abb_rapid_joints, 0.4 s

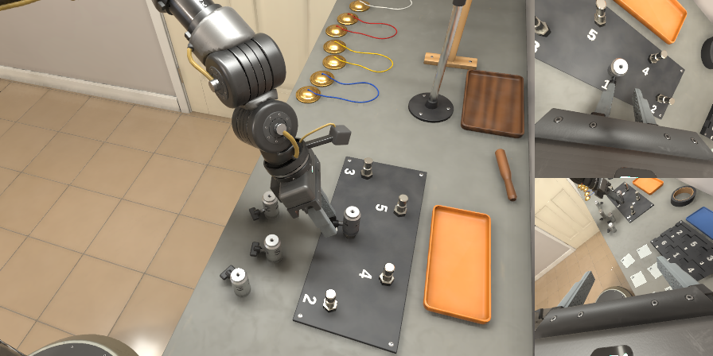R joints 80 29 -74 105 -54 7 -90, 517 8 259, 1 77 -64, 97 -17 -19, 110. L joints 91 67 -119 93 -37 -14 -40, 567 526 70, 47 3 -88, 42 -88 20, 32. Torso joints 822. Camera 718 159 658, -37 52 -77, 87 49 -9
T_ROB_R: MoveAbsJ [79.7,29.1,-73.7,104.7,-54.5,7.1,-89.5], vmax, fine, tool0;
T_ROB_R: g_MoveTo 110.0;
T_ROB_L: MoveAbsJ [90.7,67.1,-118.9,92.9,-36.6,-14.1,-39.7], vmax, fine, tool0;
T_ROB_L: g_MoveTo 32.0;
Set_torso [822.3];

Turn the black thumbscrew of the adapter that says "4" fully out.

T_ROB_R: MoveAbsJ [79.7,29.2,-73.7,104.6,-54.5,7.2,-89.6], vmax, fine, tool0;
T_ROB_L: MoveAbsJ [91.0,64.1,-119.9,92.7,-40.4,-18.0,-39.7], vmax, fine, tool0;
